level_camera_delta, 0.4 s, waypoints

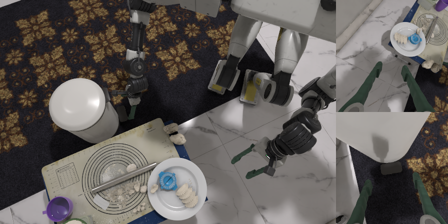R -208 1195 410, -32 94 -11, -33 0 94, 124. L 296 890 61, -41 87 -28, -69 -9 72, 60. Camera 1330, 1 95 30, 100 -1 0

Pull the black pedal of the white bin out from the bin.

R468561489 L432525541498509497510
